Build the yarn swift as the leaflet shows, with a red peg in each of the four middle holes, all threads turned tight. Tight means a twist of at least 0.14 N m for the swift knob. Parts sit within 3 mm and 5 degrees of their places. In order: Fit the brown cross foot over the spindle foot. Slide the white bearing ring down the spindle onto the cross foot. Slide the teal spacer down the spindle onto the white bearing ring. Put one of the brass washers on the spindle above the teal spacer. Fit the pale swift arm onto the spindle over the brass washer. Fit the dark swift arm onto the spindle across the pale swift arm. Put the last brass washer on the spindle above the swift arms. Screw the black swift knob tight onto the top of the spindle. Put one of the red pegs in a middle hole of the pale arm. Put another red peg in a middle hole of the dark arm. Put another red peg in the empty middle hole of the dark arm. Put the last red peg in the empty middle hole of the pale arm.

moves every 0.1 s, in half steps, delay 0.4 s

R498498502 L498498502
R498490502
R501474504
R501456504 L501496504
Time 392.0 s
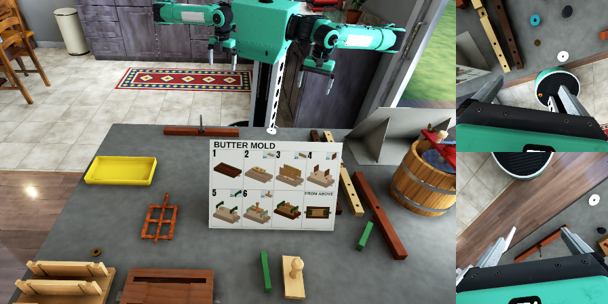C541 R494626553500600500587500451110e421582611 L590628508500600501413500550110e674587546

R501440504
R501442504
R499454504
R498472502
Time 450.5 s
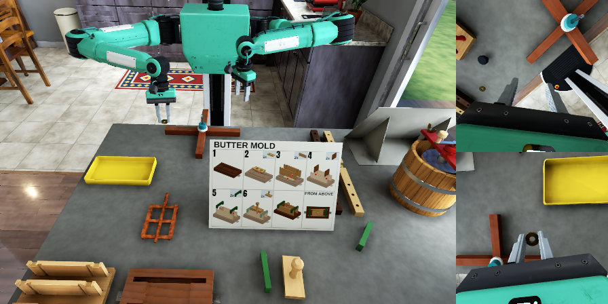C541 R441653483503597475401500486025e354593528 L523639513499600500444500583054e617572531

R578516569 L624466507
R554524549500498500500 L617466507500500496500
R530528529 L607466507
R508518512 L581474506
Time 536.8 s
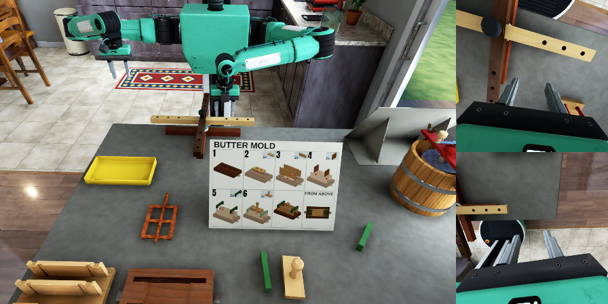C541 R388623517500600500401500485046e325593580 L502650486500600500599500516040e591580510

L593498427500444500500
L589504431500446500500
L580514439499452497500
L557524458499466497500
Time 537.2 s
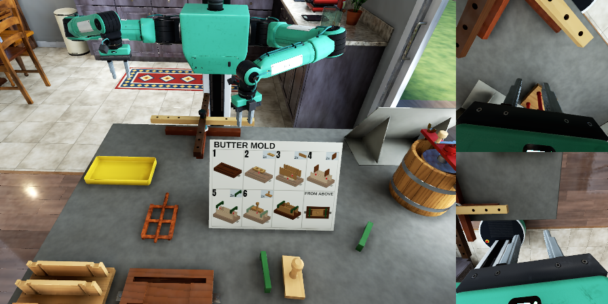C541 R388623517500600500401500485046e325593580 L523649469500600500582500557040e602581517

L532528478498480499500
L512516492
hold
L501498503500500500500
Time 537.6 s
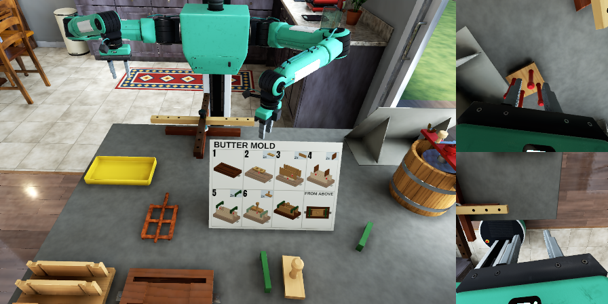C541 R388623517500600500401500485046e325593580 L539652456500600501557499582040e606584519

hold
L501500503e496494499
L504508501
L506518502
L506530502498500499500
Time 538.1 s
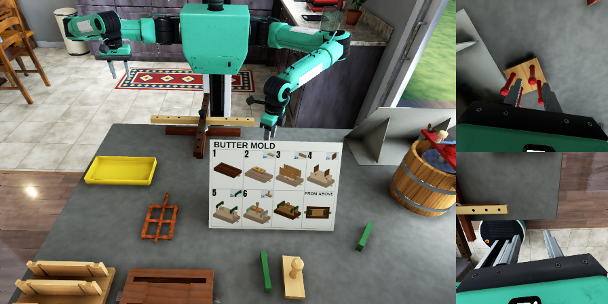C541 R388623517500600500401500485046e325593580 L541654455500600500554500584040e607586519

L503536503
L501532503
L501524503500500500460
L501512503
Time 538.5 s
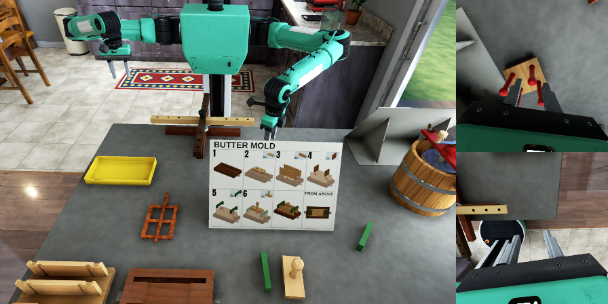C541 R388623517500600500401500485046e325593580 L541657455500600500554500584040e607587519

L501502503
hold
hold
hold
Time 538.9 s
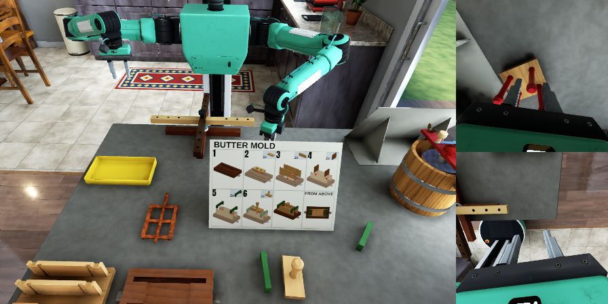C541 R388623517500600500401500485046e325593580 L542664455501600500554500584023e607589518

L502478501500500500509
L499456502
L486432509e495464502
L469418520
L440428533
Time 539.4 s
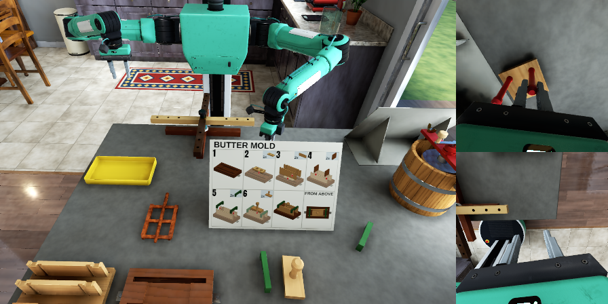C541 R388623517500600500401500485046e325593580 L542664455501600500554500584017e607589519

L415450547
L403470552e454476476
L397482556501500503500e448478473
L396486558e442484471
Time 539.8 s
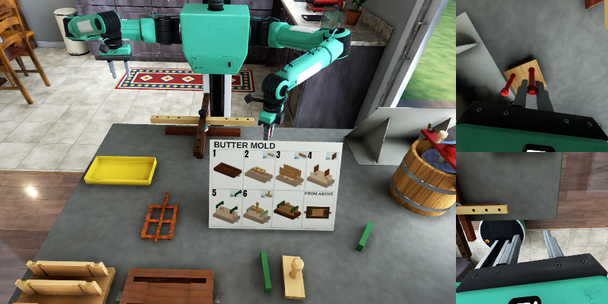C541 R388623517500600500401500485046e325593580 L536649458501600500554500584018e605581518

L398486557e436486471
L398488557e432488471
L398490559e425486473
L397488556e421484476
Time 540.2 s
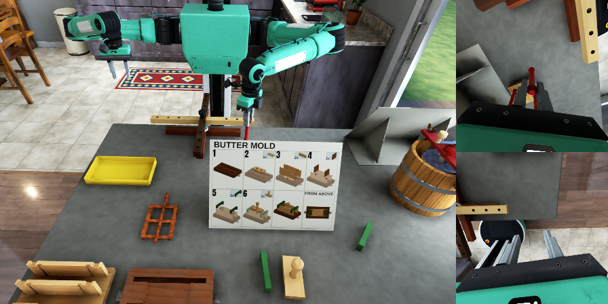C541 R388623517500600500401500485046e325593580 L514643469501600500554500584018e593576513

L398488557499500502500e416488478
L398488559e413490481
L398488557e410492484
L398488557e406492489
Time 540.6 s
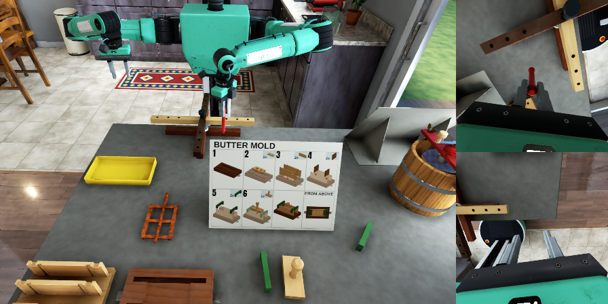C541 R388623517500600500401500485046e325593580 L491641481501600500554500584018e577572507

L398488557501500503500e403492495
L398488557e401494500
L398492557e400500504
L406500554e400504509
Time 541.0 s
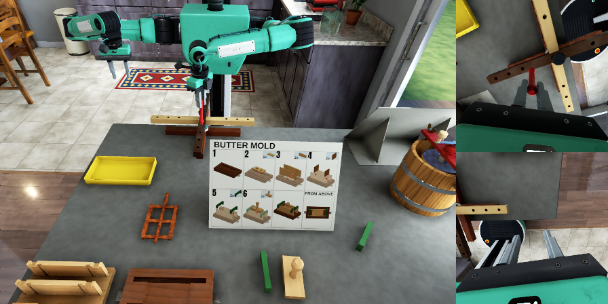C541 R388623517500600500401500485046e325593580 L468638494501600500554500584018e556569503

L414506550e410506512
L441516535
L466524521
L488516508
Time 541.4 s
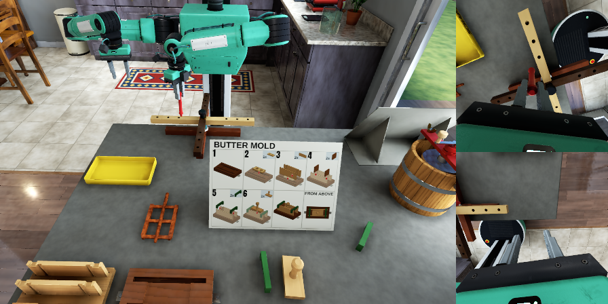C541 R388623517500600500401500485046e325593580 L444637506500600500554500584018e534568504

hold
hold
hold
hold
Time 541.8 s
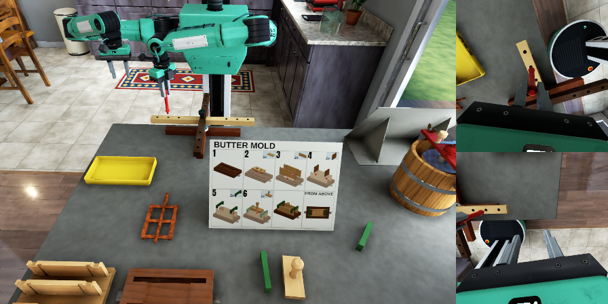C541 R388623517500600500401500485046e325593580 L432641512500600500554500584018e524571506

L504500500
L508502497
L508504497
L507504498
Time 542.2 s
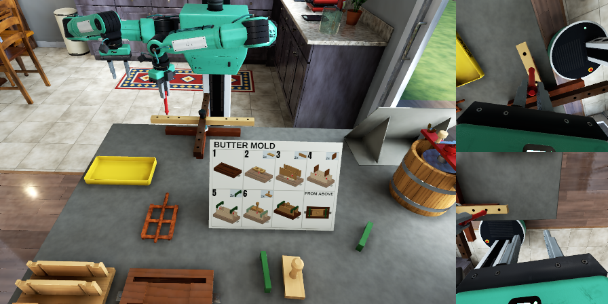C541 R388623517500600500401500485046e325593580 L432641512500600500554500584018e524571506

L504506500
L502508501
L501508503
L503508503
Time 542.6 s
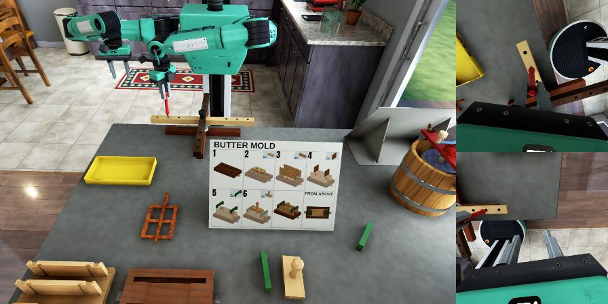C541 R388623517500600500401500485046e325593580 L434642511500600500554500584018e525571505

L503508503
L504508501
L502508501
L501508503
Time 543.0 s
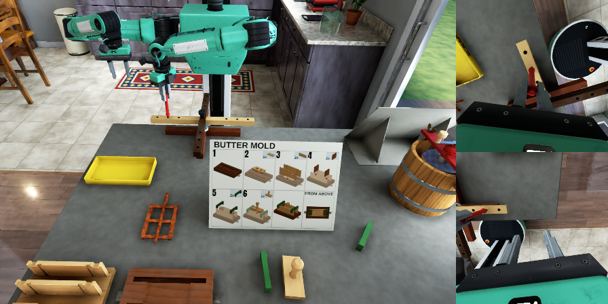C541 R388623517500600500401500485046e325593580 L434645511500600500554500584018e525573505

L501508503
L501506503
L504502501
L504500501
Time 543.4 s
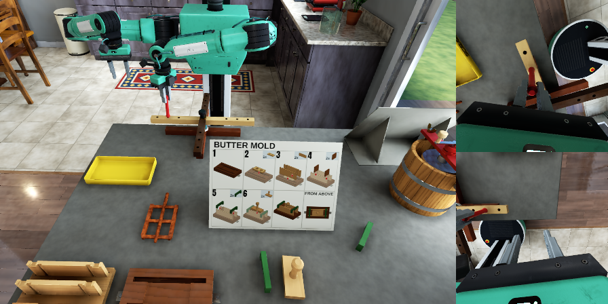C541 R388623517500600500401500485046e325593580 L434647511500600500554500584018e525574505

hold
hold
L501498503500500500519
hold
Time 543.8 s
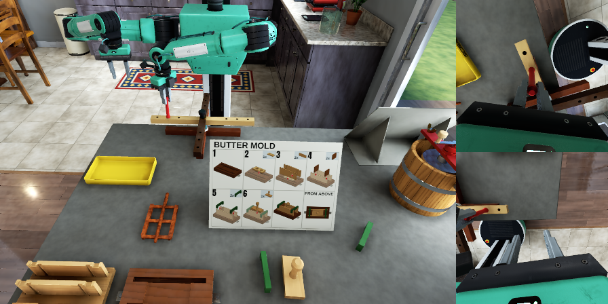C541 R388623517500600500401500485046e325593580 L434648511500600500554500584018e525575504

hold
hold
L502494501
L502478501e499486504
L507458498500498500500
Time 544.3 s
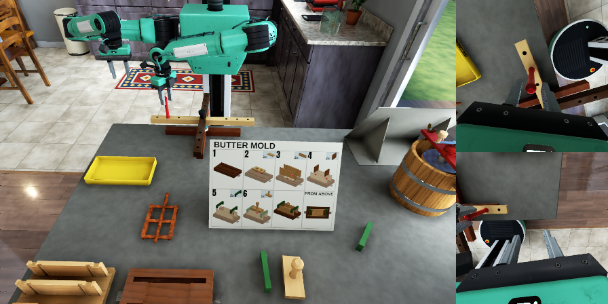C541 R388623517500600500401500485046e325593580 L434648511500600500554500584037e525575504

L527442487500486500500
L551440468500472500500
L578462449500458500500e572472498
L595490438500446500500e585482496
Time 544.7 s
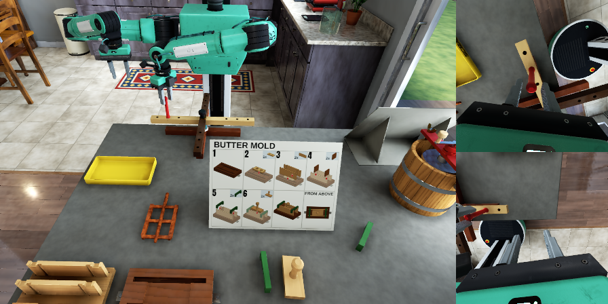C541 R388623517500600500401500485046e325593580 L434645511500600500554500584037e526571505

L601504434500442500500e587492497
L602510430500440500500e588498500
L601512432500442500500e583504502
L601512432500442500503e580506505
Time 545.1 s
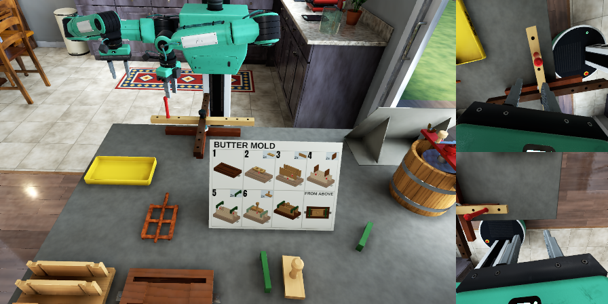C541 R388623517500600500401500485046e325593580 L447635502500600500531500595037e541565505

L601512434501444498500e572504509
L601512434501442498500e567506511
L601512434500442500500e564508512
L601512432500442500500e560510512
